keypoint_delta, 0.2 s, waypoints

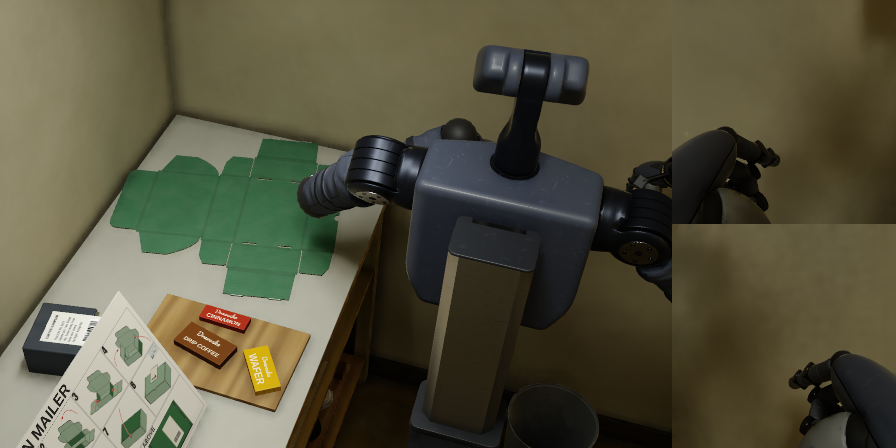R 710 1327 1521, 13 99 4, -31 0 95, 72, tips 15 -12 123, 15 105 124, 6 44 74, -10 41 66, -21 39 60. L 381 1336 1588, 6 100 6, -66 8 -74, 71, tips 15 12 123, 15 -104 124, 6 -43 74, -10 -41 66, -21 -39 59. Base. Camera 1486, 3 68 73, 100 -4 0

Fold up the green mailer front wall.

R499498496501500497498500505t500500500i501500500m500500500r500499501l500500500 L499498496497501498503500504t500500500i500498500m500500500r500499501l500500500 B499500507
